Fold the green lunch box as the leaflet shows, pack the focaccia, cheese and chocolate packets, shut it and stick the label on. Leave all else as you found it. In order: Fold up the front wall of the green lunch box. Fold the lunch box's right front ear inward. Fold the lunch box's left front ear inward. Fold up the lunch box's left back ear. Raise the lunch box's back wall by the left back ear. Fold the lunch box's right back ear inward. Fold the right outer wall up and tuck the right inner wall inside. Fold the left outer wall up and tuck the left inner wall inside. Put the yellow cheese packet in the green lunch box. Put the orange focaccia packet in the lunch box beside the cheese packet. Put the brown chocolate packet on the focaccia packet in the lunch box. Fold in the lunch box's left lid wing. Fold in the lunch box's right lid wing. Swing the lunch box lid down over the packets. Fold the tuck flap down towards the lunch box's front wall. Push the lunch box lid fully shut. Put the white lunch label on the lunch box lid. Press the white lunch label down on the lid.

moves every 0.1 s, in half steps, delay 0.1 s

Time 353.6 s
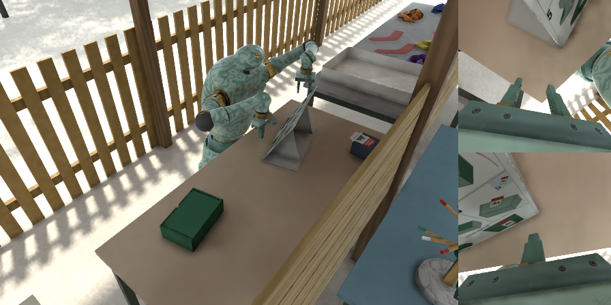C540 R531756586500600500435500424000e464711560 L602754688499600500404499527050e619712757

hold
hold
hold
hold
hold
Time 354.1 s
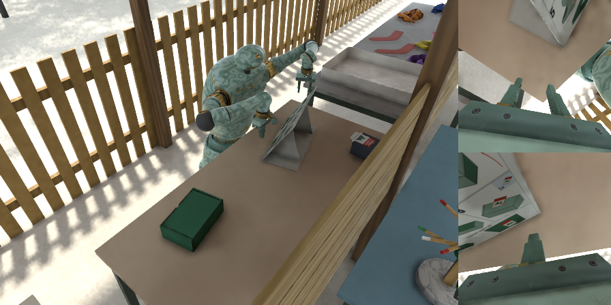C540 R531756587500600500435500424000e464711560 L602754688499600500404499527050e619712758

L545494511496508494500
L590490522489514489500
L611490523488518487500
L608490514488518487500
L602492490488518487500
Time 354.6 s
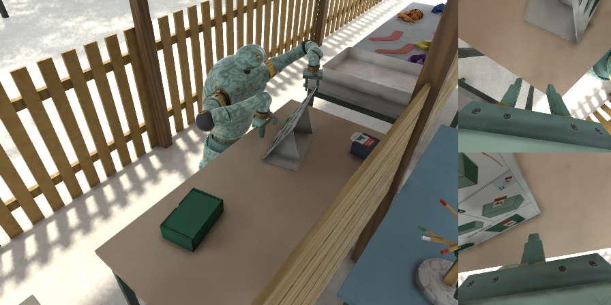C540 R531756587500600500435500424000e464711560 L617752691504600494406506534050e617716765

L594492468486518486500
L585494445486516486500
L577496429485516488500
L572498414485516488500e522482442
L569496404483518487500
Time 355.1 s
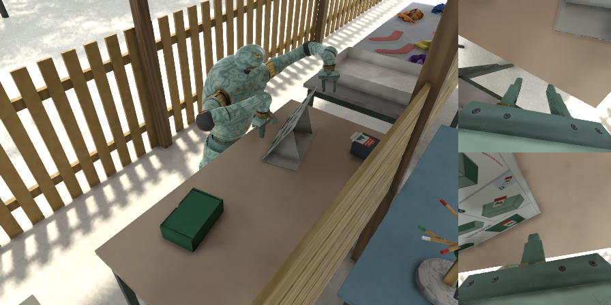C540 R531756587500600500435500424000e464711560 L640751681512597481414520547050e619716760

L562496400483518489500
L551498400483516489500
L538498397483516489500
L522498393483516489500
L504498390482516491500
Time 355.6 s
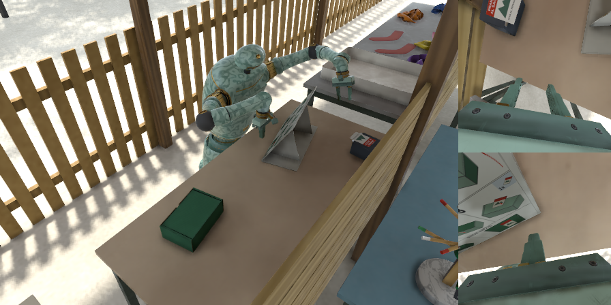C540 R531756587500600500435500424000e464711560 L656751653517592465425535556050e625715739

L487498388481516493500
L475498386481516495500
L467498385481516495500
L463500383481514493500
L462500391483514494500
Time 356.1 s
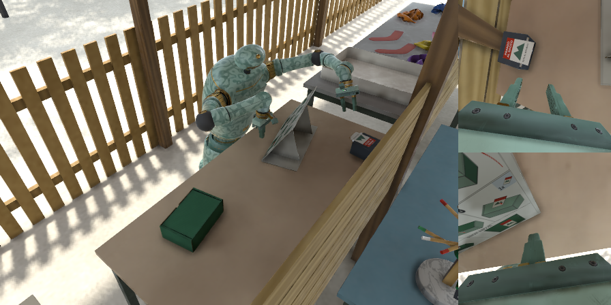C540 R531756587500600500435500424000e464711560 L652751627516585450434546559050e627717724

L475498431488510498500
L489498472
hold
hold
hold
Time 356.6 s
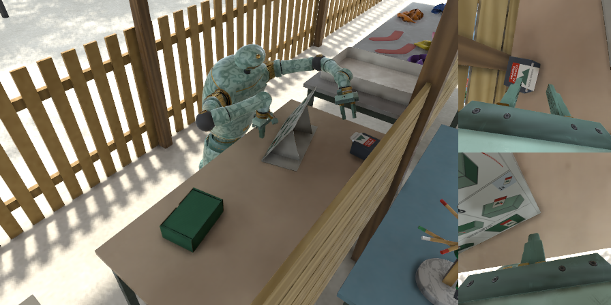C540 R531756587500600500435500424000e464711560 L647751612514581443439552560050e627719714

L507530488489500489500
L518564477480502479500
L522582472475504475500
L523576473475502475500
L523554473481502482500
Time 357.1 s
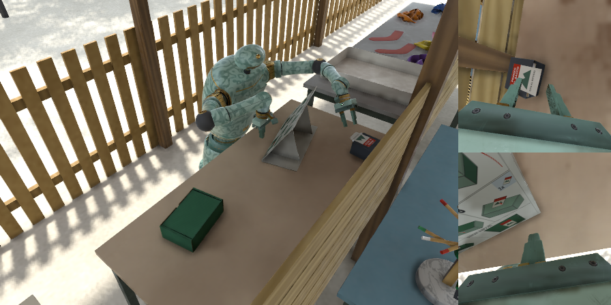C540 R531757587500600500435500424000e464711560 L650762608522572434447565554050e628727716

L526530471491502490500
L529514468
L529506470498500499485
L517492485
L502482501498498499478
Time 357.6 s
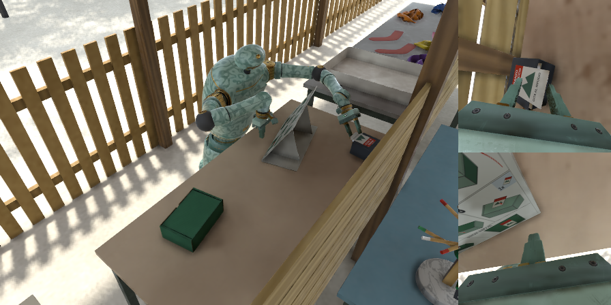C540 R531756587500600500435500424000e464711560 L657770600526564428453574549045e628735711

L499486504
L493492506501500498491
L493492506e500488504
hold
hold
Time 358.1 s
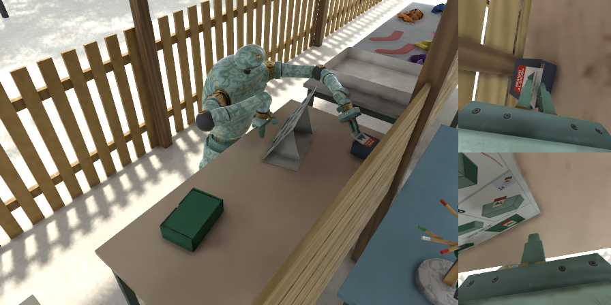C540 R531756587500600500435500424000e464711560 L657768601527564428454574548014e628733712

hold
L499498502500500500486
hold
hold
hold
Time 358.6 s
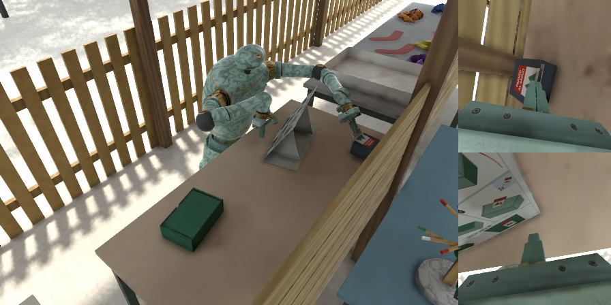C540 R531756587500600500435500424000e464711560 L657768601527564428454574548000e628732712

hold
hold
hold
L503474497
L507450492
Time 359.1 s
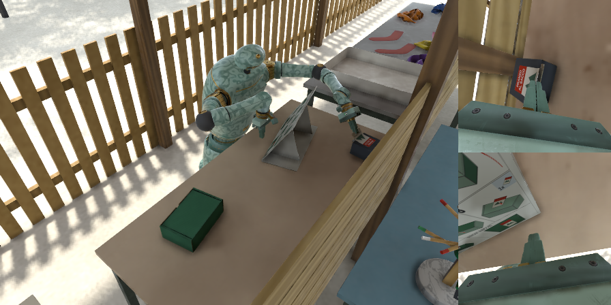C540 R531756587500600500435500424000e464711560 L657767601527564428454574548000e628732712

L511434487
L512436485
L513432488
L509430493
L508432514502498501500
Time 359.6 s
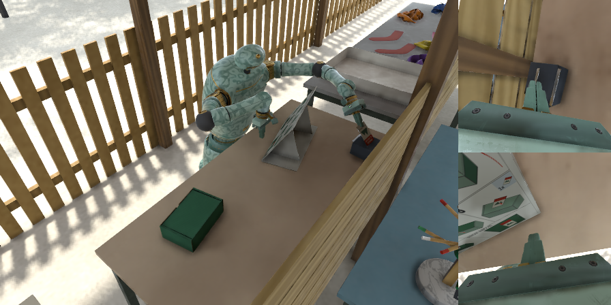C540 R531756587500600500435500424000e464711560 L660753598527564428454574548000e626726708

L506440539503498503500
L509462572507498505500
L510482596510498506500
L510494607512498507500
L509496611512500507500
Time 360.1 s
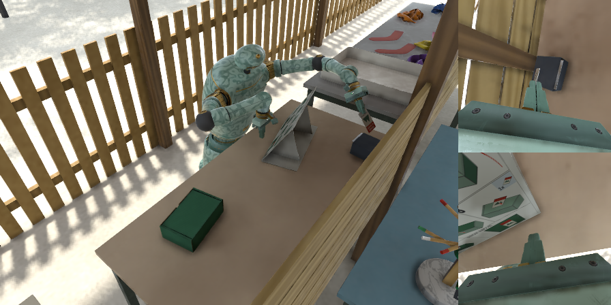C540 R531756587500600500435500424000e464711560 L662741611526568432451571551000e627719716

L509498611514500508500
L506498612514498508500
L497498608514498508500
L486498604512498507500
L475498600512498507500
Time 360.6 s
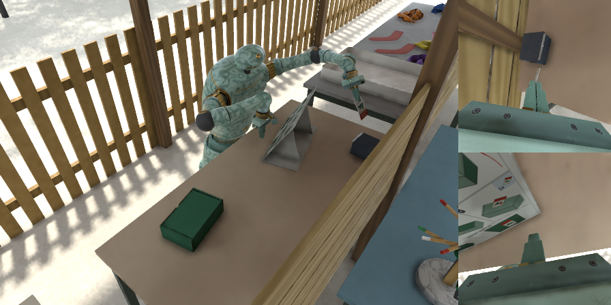C540 R531756587500600500435500424000e464711560 L664740639523577440446561558000e626717737

L463498597514498509500
L448496591514498509500
L437496587514498509500
L429498584514498508500
L425498585514498509500
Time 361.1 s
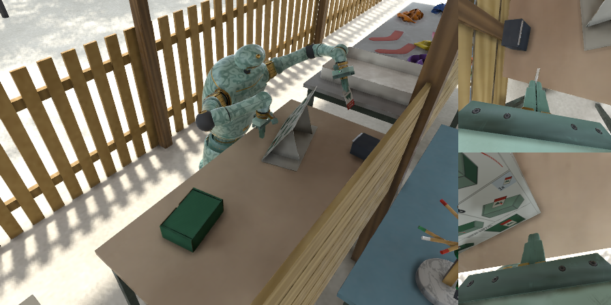C540 R531756587500600500435500424000e464711560 L653739663519584449441551562000e621718756

L423498584514498509500
L421496583514498509500
L422496581514498509500
L422496581514498509500
L421496583514498509500
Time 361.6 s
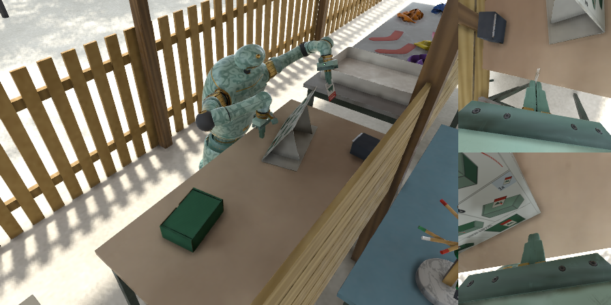C540 R531756587500600500435500424000e464711560 L634738684514590458436540566000e614721771

L427496579514498509500
L453498550
hold
hold
L500500500
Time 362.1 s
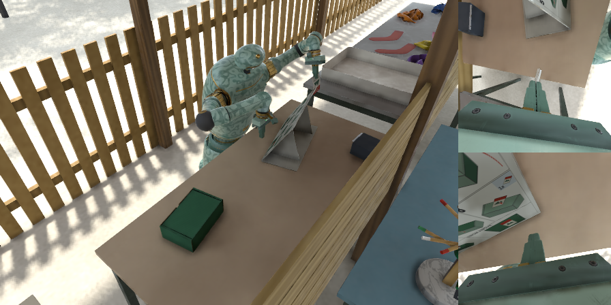C540 R531756587500600500435500424000e464711560 L620737699509593465434532568000e609726779

hold
hold
hold
B496496502
B489488506
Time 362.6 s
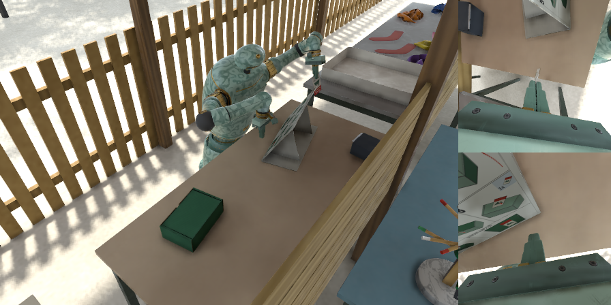C540 R531756587500600500435500424000e464711560 L620737699509594466434531568000e609725779

B481478511
B474471515
B469465518
B465461520
B463458522
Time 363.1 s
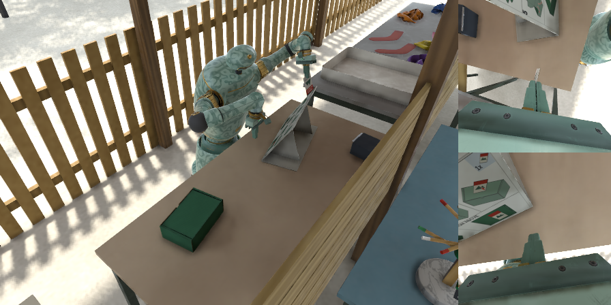C540 R521756587500600500439500421000e455711557 L605737702510594466431531565000e590725781

B463458521
B465460520
B469465518
B475471515
B481479511
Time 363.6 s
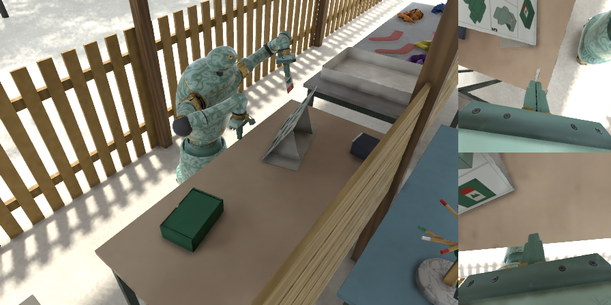C540 R502756585501600500445500417000e438711551 L577737707513594467426531560000e557725785

B488487507
hold
B500495500
B500490499
B499482500
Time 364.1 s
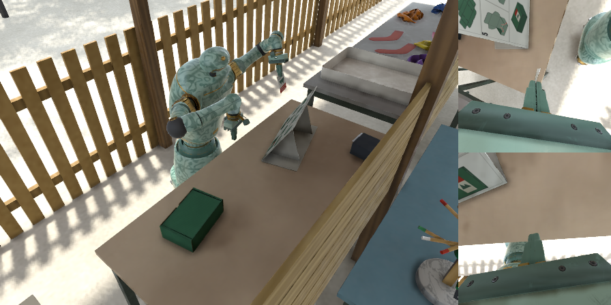C540 R496756584500600500446500416000e433711549 L569737708514594467425531558000e546725785

B499475500
B499468500
B499462500
B498457499
B498452499
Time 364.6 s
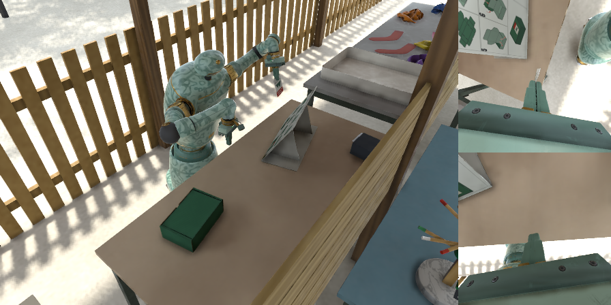C540 R488756572500600500446500416000e425711537 L561737696513594467425531558000e539725773

B497447500
B497442500
B497438500
B497435499
B497433500
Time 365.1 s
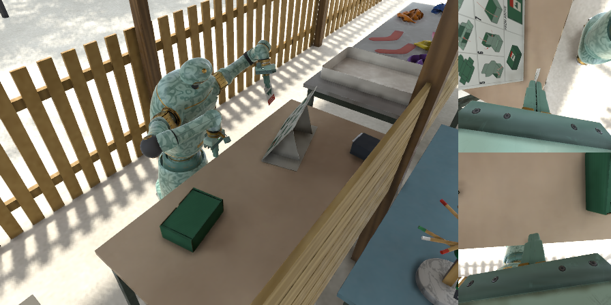C540 R472756549500600500446500416000e409711514 L544737673513594467425531558000e522725750

B497431500
B497429500
B497428499
B497429499
B497430499
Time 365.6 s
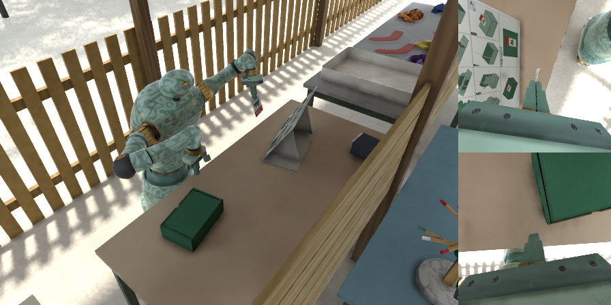C540 R450756519500600500446500416000e388711484 L524737643513594467425531558000e502725720

B497431500
B497433500
B497435500
B497438499
B497443499
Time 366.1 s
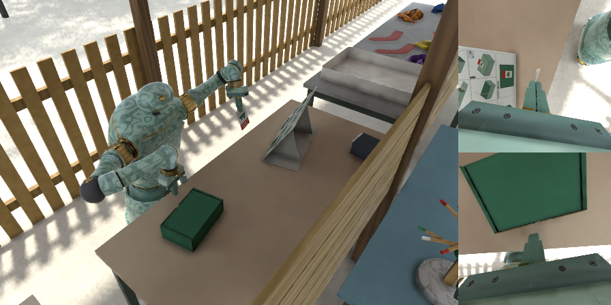C540 R430756490500600500446500416000e367711455 L503737613513594468425531559000e481725691

B498448499
B498452500
B498457500
B498463500
B499469500
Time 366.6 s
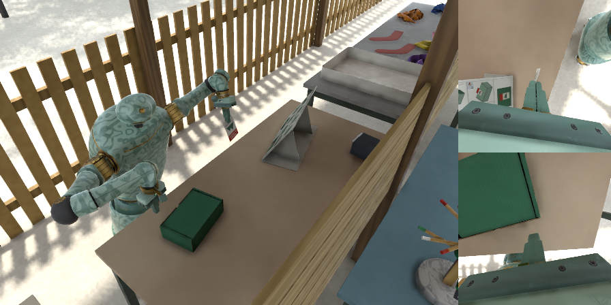C540 R414757468500600500446500416000e351711433 L487737591513594468425531559000e466725668

B499476500
L499500502 B499483500
B499489500
hold
hold
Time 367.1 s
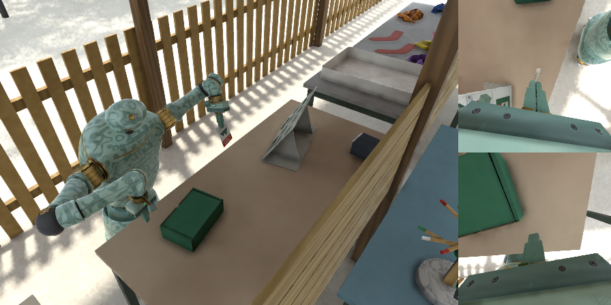C540 R407756458501600500446500416000e344711424 L480737582513594468425531559000e459725659

hold
hold
hold
R528494477508498495500 L486500458495500496500
R558488454517498489500 L473504419490498492500
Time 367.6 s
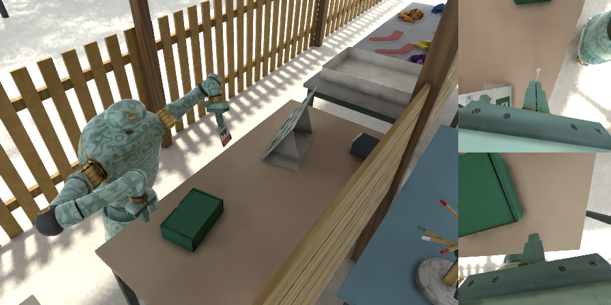C540 R407756458500600500446500416000e344711424 L480737581513594467425531559000e459725659

R570488439523498485500 L466506395489498489500
R570488441523498485500 L466504395489498489500
R571486444523498485500 L464502398488500491500
R573486444523498485500 L464504398488500491500
R572486442523496485500 L465504396486500491500e537458420
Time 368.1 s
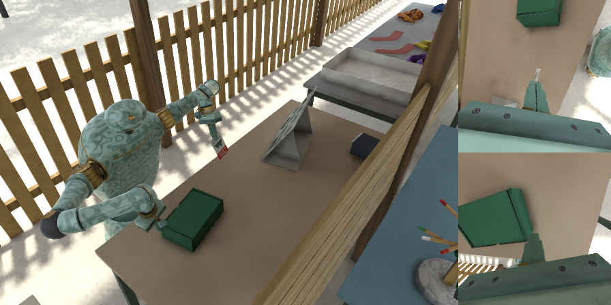C540 R424753445511598519449521417000e348714423 L473739558522589460427542555000e469717646

R566484444520496486500 L465502396486500491500
R543490465512498490500 L465502396487500489500
L467504397487498489500
L464504398486498491500
L464502398486500491500
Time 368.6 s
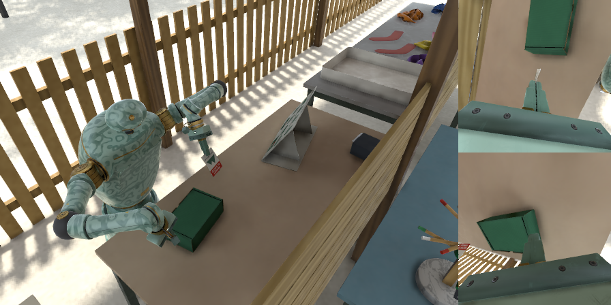C540 R437751434518593533453537420000e357716423 L464740531530583452431553549000e478707622

L465502396487500489500
L465504396489498489500
L465502396489498489500
L466502399486500491500
L466502399486500491500
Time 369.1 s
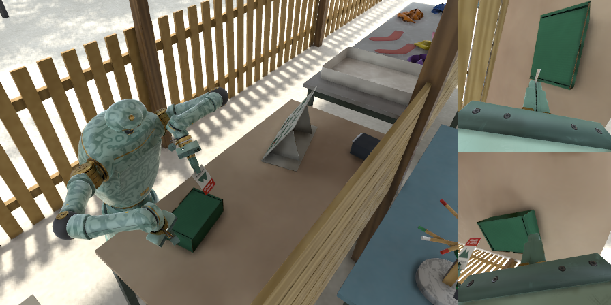C540 R437751434519593532453537420000e356716423 L456741504538575445436564543000e478701593

L466502399487498489500
L465502396487498489500
L466502404489500489500
L478502440492500493500
L492498477
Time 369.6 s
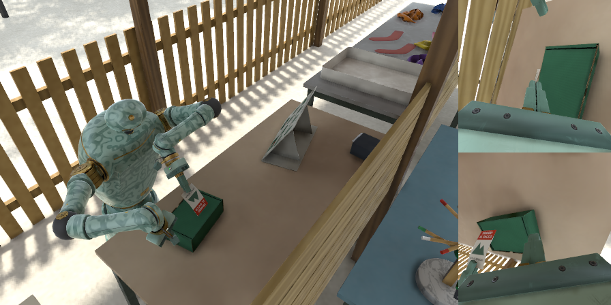C540 R437751434519593532453537420000e356716423 L447742478544565439441573535000e470699567

hold
hold
hold
R512506520 L496526499
R525514540 L494550498
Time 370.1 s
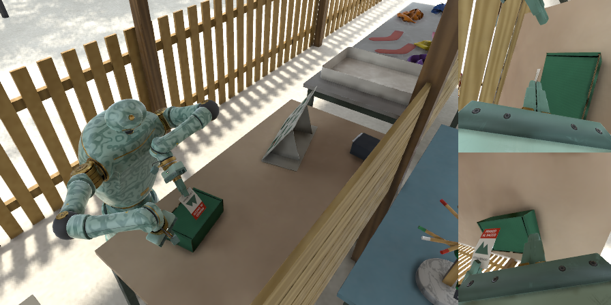C540 R437751434519593532453537420000e356716423 L446742475545564437443574534000e469699564

R534520550 L492554499
R534518552 L488542504
R532520562 L481536510
R534524573e535506509 L478538513
R537528583e541506511 L480538514e491500490
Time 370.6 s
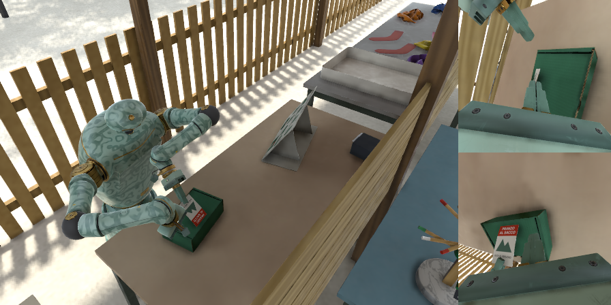C540 R445756447519593532453537420000e364718425 L443754476545563437443575534000e469704561

R536530589 L482540512e485488488
R534536590 L484542509e484488485
R529544580 L486540508e485490483
R517546550 L492526505e491494490
R505538519
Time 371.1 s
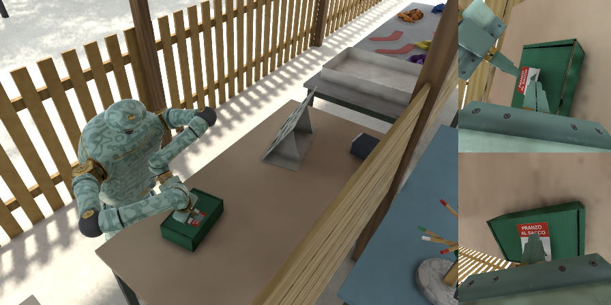C540 R454765469518593532453537420000e376721428 L439765478545563437443575534000e465703557

R499520504
R497510501
hold
hold
hold
